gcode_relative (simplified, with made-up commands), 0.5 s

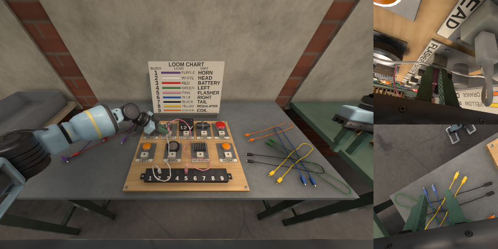R 394 -466 233, -28 8 -96, 30 96 0, 30. L 629 110 59, 18 -65 -74, 96 27 1, 11. Base. Head 0 45. Camera 181 0 544, 71 0 -70, 0 -100 0

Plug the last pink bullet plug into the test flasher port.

T2 G91 G1 X0.5 Y-0.9 Z5.4 A-0.2 B-0.1 C0.0 S0.0
